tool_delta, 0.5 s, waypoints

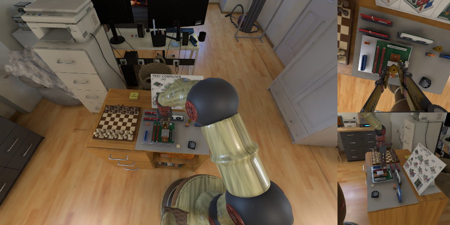R -25 810 435, 0 100 1, 98 0 21, 24. Camera 964, 0 84 55, 100 0 0

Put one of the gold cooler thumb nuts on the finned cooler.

R428483538500498492491
